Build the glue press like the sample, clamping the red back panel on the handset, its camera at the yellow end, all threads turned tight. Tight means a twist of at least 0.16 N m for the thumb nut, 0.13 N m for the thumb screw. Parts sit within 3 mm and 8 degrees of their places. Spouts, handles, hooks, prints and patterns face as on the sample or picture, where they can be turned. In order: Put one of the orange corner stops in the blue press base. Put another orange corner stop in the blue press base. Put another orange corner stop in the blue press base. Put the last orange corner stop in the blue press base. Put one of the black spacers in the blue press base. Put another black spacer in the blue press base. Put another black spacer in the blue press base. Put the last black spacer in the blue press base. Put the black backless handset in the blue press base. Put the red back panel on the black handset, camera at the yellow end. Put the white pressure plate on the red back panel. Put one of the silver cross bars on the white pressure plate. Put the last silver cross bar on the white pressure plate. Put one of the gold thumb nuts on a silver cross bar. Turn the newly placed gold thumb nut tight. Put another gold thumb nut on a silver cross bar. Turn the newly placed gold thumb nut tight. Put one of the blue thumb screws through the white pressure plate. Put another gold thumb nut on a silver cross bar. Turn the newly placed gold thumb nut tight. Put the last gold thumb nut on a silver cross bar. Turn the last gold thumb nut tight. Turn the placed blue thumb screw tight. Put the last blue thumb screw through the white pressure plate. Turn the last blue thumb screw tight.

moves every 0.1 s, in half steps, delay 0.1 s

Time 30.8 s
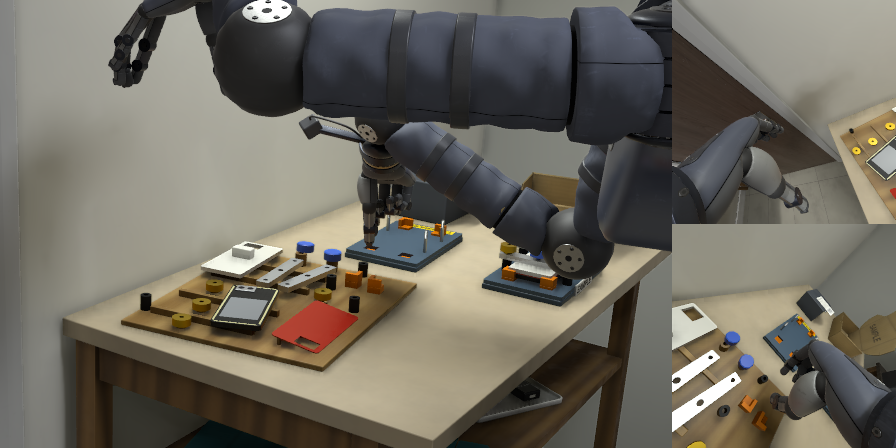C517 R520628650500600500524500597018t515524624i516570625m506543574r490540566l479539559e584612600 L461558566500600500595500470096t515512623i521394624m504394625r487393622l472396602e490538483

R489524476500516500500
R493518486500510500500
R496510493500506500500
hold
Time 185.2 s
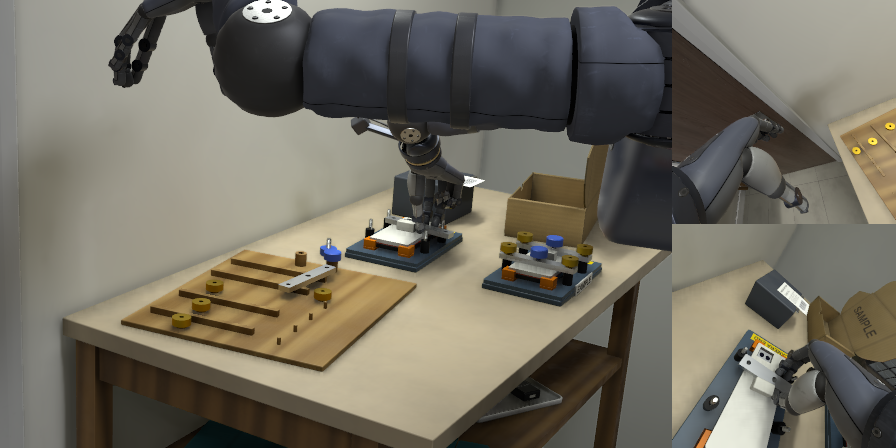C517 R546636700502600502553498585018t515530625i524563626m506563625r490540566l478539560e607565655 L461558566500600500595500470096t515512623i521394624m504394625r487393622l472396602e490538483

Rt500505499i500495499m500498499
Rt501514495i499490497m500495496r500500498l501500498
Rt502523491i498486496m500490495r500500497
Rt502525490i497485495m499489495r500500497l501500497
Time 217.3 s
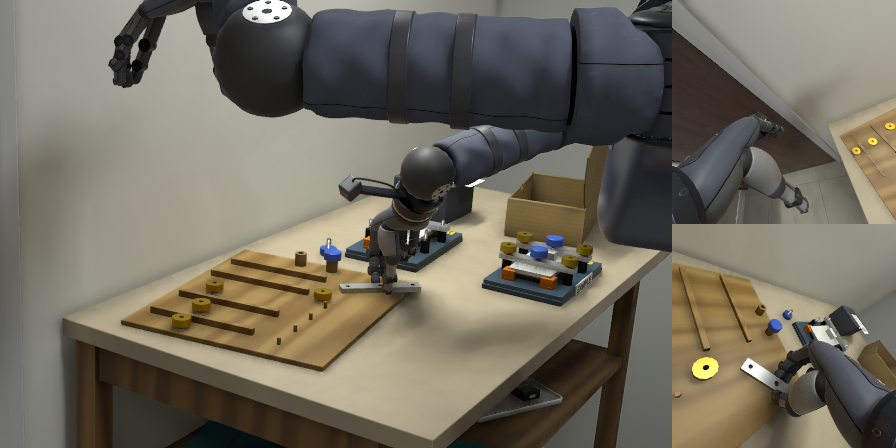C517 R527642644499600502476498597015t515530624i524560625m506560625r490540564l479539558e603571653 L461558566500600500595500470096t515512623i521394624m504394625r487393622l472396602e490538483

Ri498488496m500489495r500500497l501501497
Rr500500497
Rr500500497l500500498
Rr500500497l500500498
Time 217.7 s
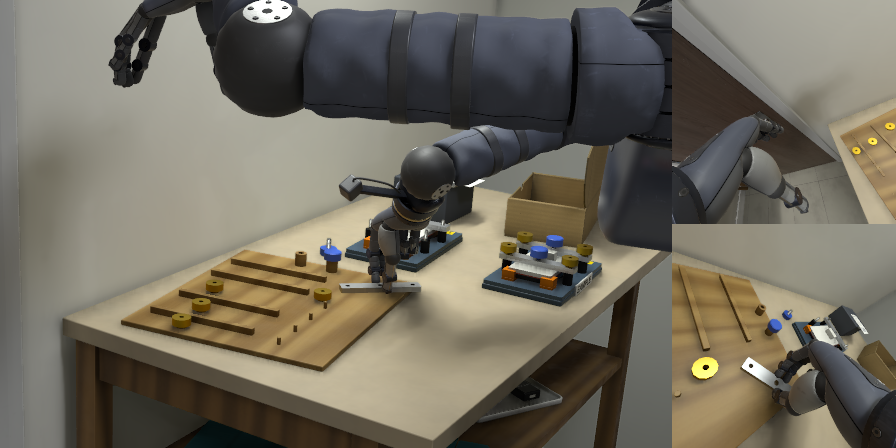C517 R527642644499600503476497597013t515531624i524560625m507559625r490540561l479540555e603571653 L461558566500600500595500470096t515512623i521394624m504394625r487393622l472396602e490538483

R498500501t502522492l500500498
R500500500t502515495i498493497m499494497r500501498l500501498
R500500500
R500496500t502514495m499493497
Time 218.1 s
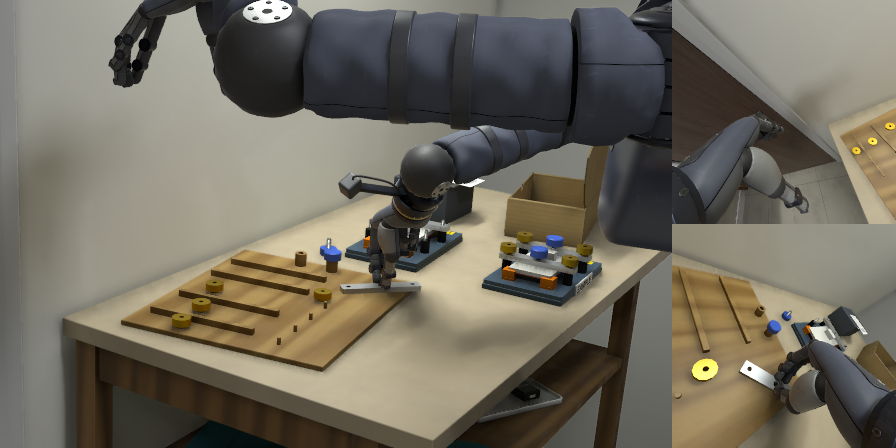C517 R527641644499600503476497597005t515536623i523555624m506558624r490541558l479541553e603571653 L461559566500600500595500470096t515512623i521394624m504394625r487393622l472396602e490538483

R500492500t502515495i499496499r499502499
R500490500t502515494i499495498m499492496
Rt503516494i499494498m499491496
Rt503517493m499490495r500501499l500501499
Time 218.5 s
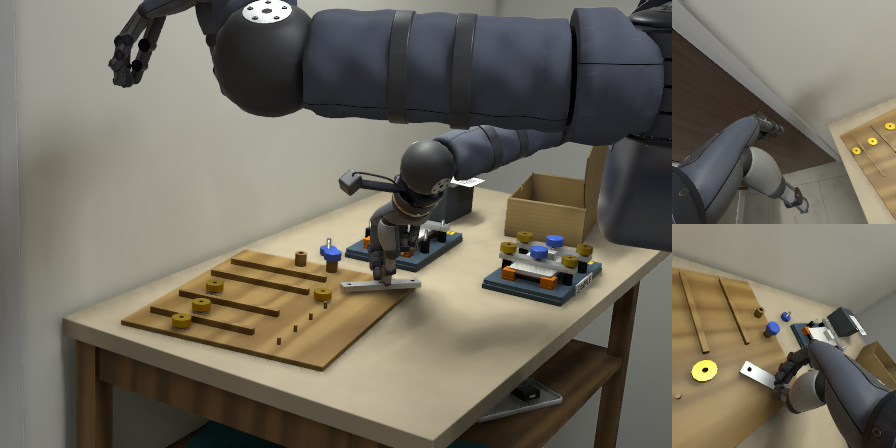C517 R527640644499600502476497597005t514537623i522555624m506559625r490542557l478541552e603571653 L461558566500600500595500470096t515512623i521394624m504394625r487393622l472396602e490538483

R500498500
Rt503518492i499493497
hold
R500496500
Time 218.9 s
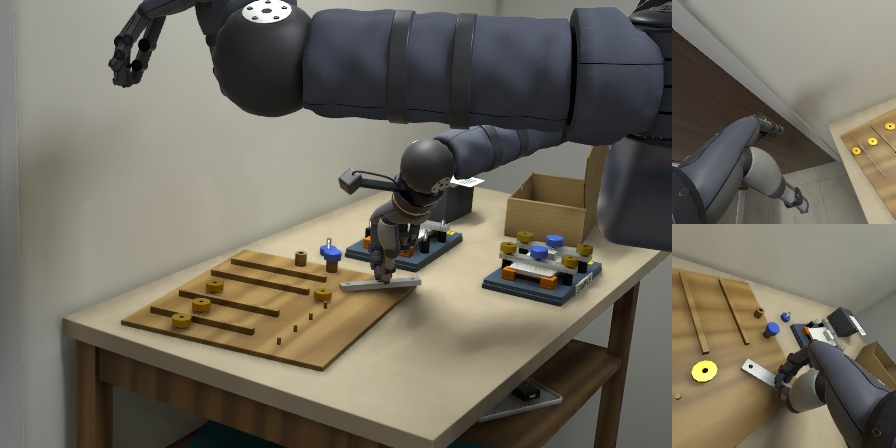C517 R527640644499600502476497597001t515540622i522550622m505561626r490543557l478542552e603570653 L461558566500600500595500470096t515512623i521394624m504394625r487393622l472396602e490538483

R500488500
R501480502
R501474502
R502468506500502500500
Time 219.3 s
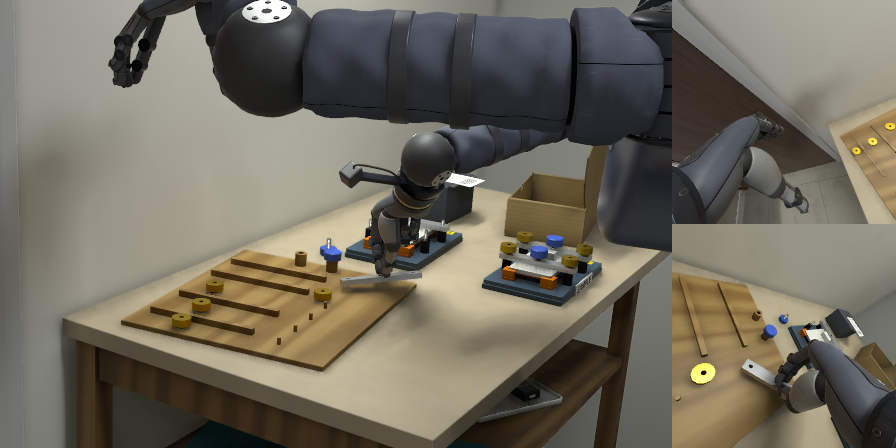C517 R527636644499600503476497597001t515540622i522551622m505561626r490543557l478542552e604569654 L461558566500600500595500470096t515512623i521394624m504394625r487393622l472396602e490538483

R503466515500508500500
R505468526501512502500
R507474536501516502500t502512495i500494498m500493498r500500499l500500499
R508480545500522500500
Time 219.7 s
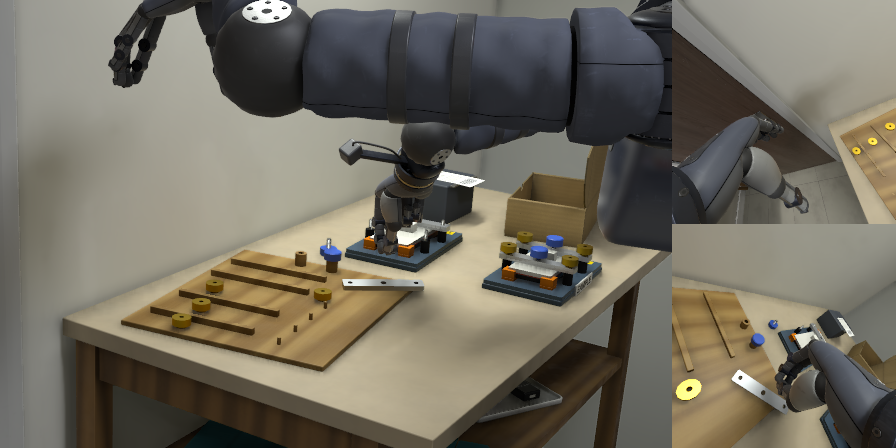C517 R528629649499600503484497599000t515545620i522553623m505551622r490543556l478542551e605565655 L461558566500600500595500470096t515512623i521394624m504394625r487393622l472396602e490538483

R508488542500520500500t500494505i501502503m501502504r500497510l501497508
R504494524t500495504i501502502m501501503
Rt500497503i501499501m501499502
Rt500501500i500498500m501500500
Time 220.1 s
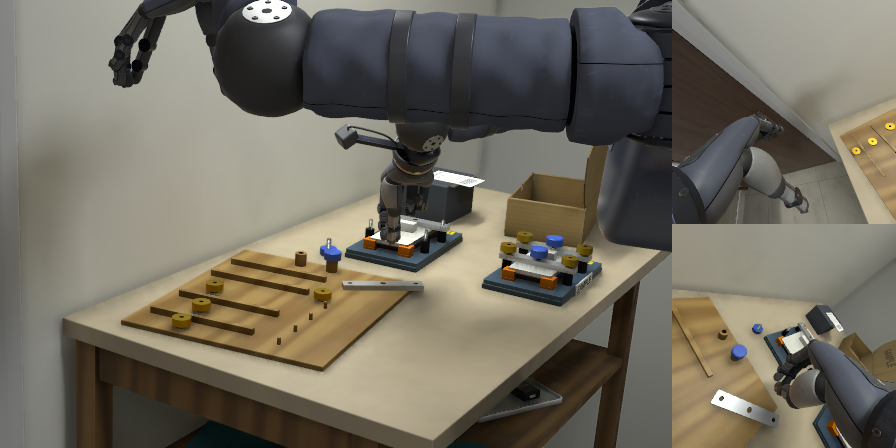C517 R529628655499600503493497600000t515540624i524554625m506552625r490540566l479539559e606564656 L461559567500600500595500470096t515512623i521394624m504394625r487393622l472396602e490538483

Rt500503499i499499500m500500499
R497502492500498500500t500497500i500505500m500505500
R492506484500496500500t500489500i500511500m500512500
R486514475500494500500t500485501i500514501m500515501
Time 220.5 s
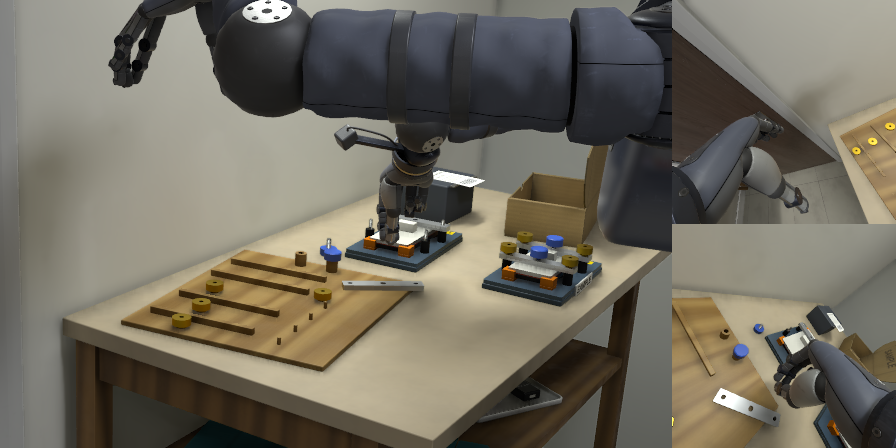C517 R528628653499600503492497600004t515538624i524557625m507557625r490540566l479539559e605565655 L461558566500600500595500470096t515512623i521394624m504394625r487393622l472396602e490538483

R485520469499494498500i500510500
R484526468499494498500i500505500
R483528470500494500500
R487530477500494500500
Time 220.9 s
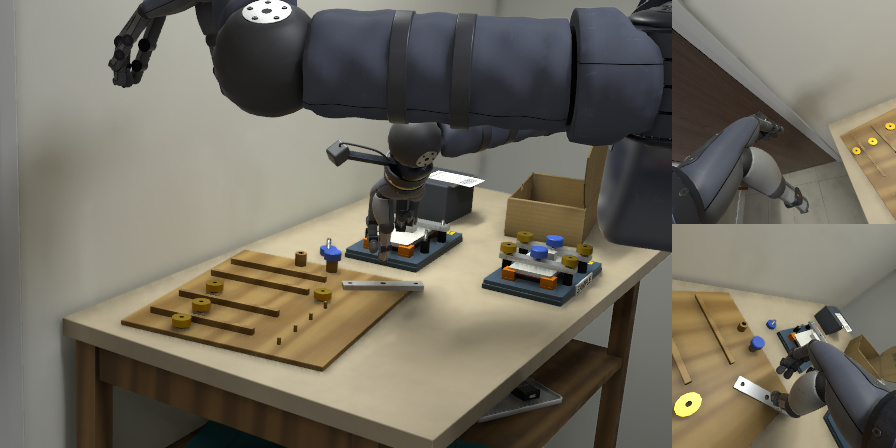C517 R525633647500600503487497599026t515526625i524567625m506568626r490540566l479539559e601571653 L461558566500600500595500470096t515512623i521394624m504394625r487393622l472396602e490538483

R492528484500496500500
R497520492
R499512496
R499508498
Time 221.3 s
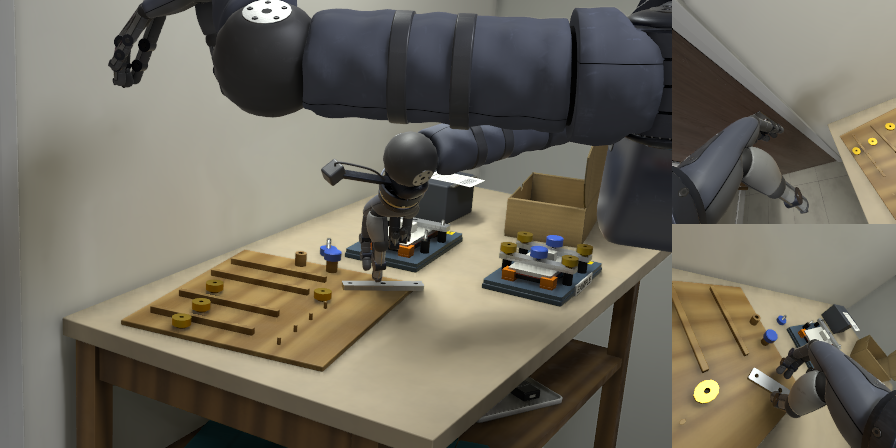C517 R524638645500600503485497599026t515526625i524567625m506568626r490540566l479539559e600573651 L461558566500600500595500470096t515512623i521394624m504394625r487393622l472396602e490538483

R499506498
hold
R500500500500498500500
hold
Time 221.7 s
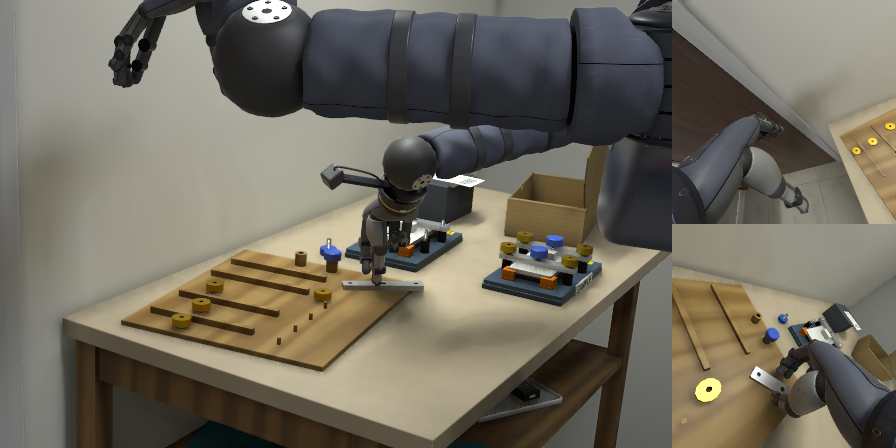C517 R524639645500600503485497599027t515526625i524567625m506568626r490540566l479539559e600574651 L461558566500600500595500470096t515512623i521394624m504394625r487393622l472396602e490538483

hold
hold
R501506502
R501512502
R500514500
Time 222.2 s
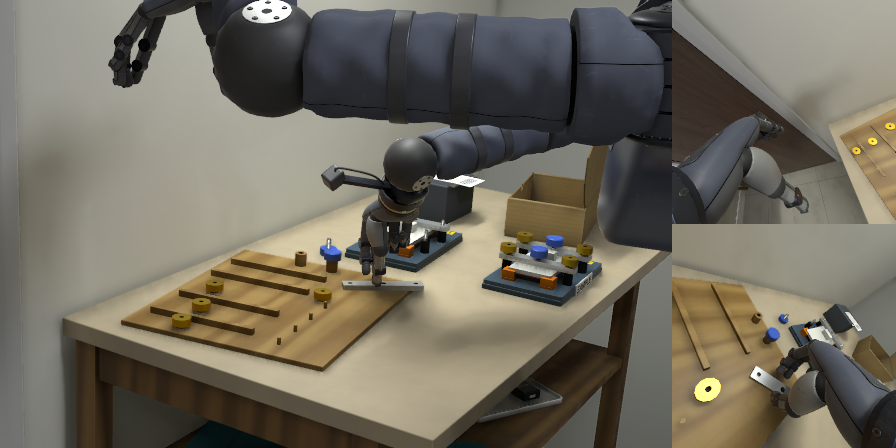C517 R524640645500600503485497599027t515526625i524567625m506568626r490540566l479539559e600574651 L461558566500600500595500470096t515512623i521394624m504394625r487393622l472396602e490538483

R502510499
R502508499
R500506500
hold
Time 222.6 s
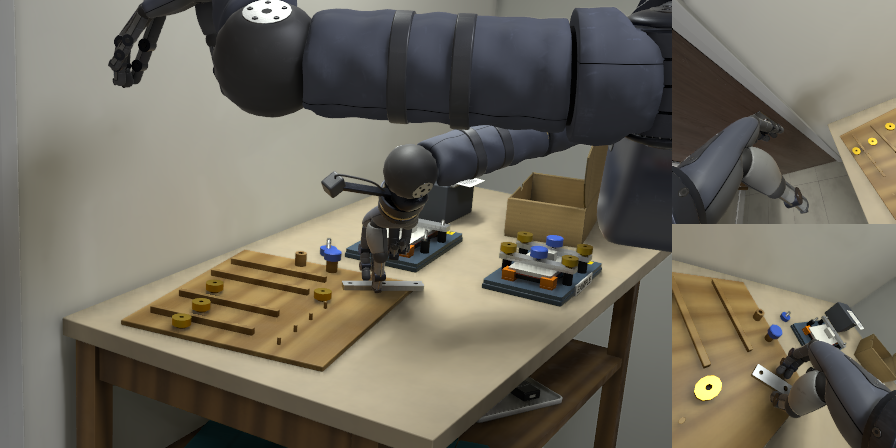C517 R524642645500600503485497599027t515526625i524567625m506568626r490540566l479539559e600575651 L461558566500600500595500470096t515512623i521394624m504394625r487393622l472396602e490538483

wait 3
Rt500506500i500496500m500494500
hold
Rt500507500i500495500m500494500
Rt500506499i500495500m500494499
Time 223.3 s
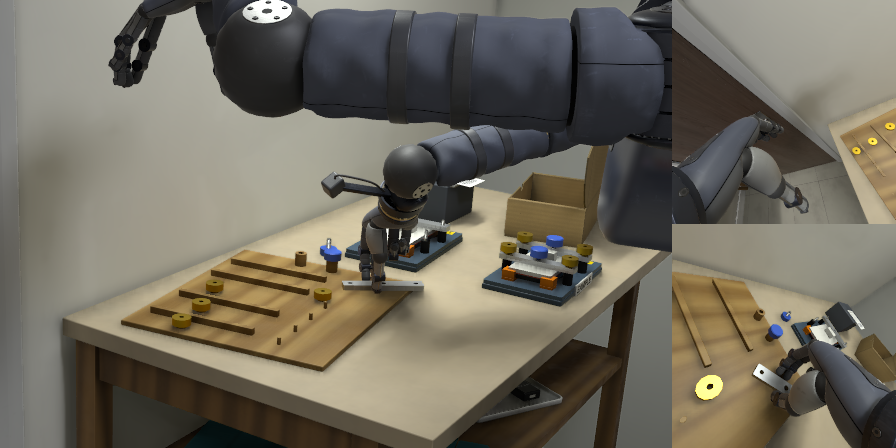C517 R524642645500600503485497599019t515530625i524564625m506563626r490540566l479539559e600575651 L461558566500600500595500470096t515512623i521394624m504394625r487393622l472396602e490538483

Rt500501499i500495500m500499499
Rt500504499i500499500m500498499
Rt501509498i500499499m500497499r500500499
Rt501515496i499497498m499494498r500500497l500500498
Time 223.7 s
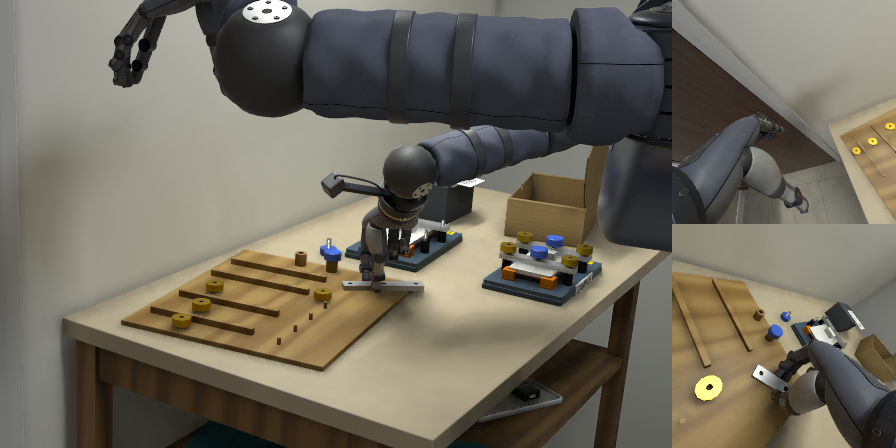C517 R524642645500600503485497599017t515529625i524561626m507561625r490540566l479539559e600575651 L461558566500600500595500470096t515512623i521394624m504394625r487393622l472396602e490538483

Rt501516495i499494498m499493497l501500497
Rr500500497
Rt501514496r500500497l501501497
Rr500500497
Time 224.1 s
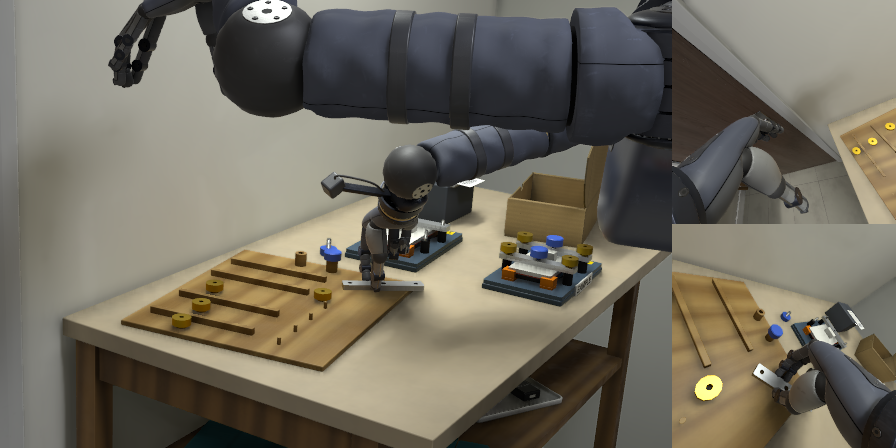C517 R524642645500600503485497599015t515532624i524562625m506561625r490540563l479539556e600575651 L461558566500600500595500470096t515512623i521394624m504394625r487393622l472396602e490538483

Rr500500497l500500498
Rr500501497l500500498
hold
R503500501500498500500r500501498l500501498
